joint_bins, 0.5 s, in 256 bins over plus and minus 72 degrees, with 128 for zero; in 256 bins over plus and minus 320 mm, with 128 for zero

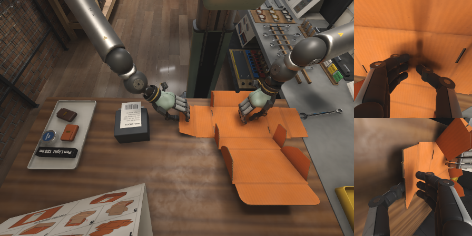R joints 87 70 -121 110 -25 18 38, 464 -216 43, 14 69 -71, -6 72 69, 20, tips 0 -23 145, 23 14 146, 0 15 146, -23 13 146. L joints 80 30 -102 111 -66 -22 72, 471 60 22, 17 -16 -97, 8 99 -14, 15, tips 0 15 143, 23 -16 145, 0 -17 146, -23 -17 146. Torso joints 785. Base. Camera 814 -270 612, -52 4 -86, 6 100 2

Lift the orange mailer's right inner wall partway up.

128 128 128 128 128 128 128 24 128 128 128 128 125 128 128 125 128 128 125 128 128 128 128 128 128 128 128 37 128 128 128 128 128 128 128 128 128 128 128 128 128 128 128 128
